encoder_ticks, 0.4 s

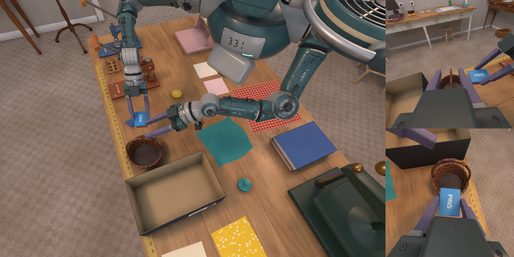R joints -20 77 -10 117 62 -38 4, 317 -289 155, 47 25 -85, 48 -88 0, 49. L joints 49 1 -75 80 30 -35 19, 387 -203 234, 42 -77 -49, -88 -48 0, 40. Torso joints 739. Camera 661 39 851, -47 -15 -87, -37 93 4
1817,2925,1934,3383,2748,1621,2090,49,2605,2056,1195,2958,2394,1652,2266,40,739

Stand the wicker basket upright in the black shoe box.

1799,2936,1954,3392,2752,1621,2098,39,2621,2061,1183,2967,2395,1649,2287,40,694
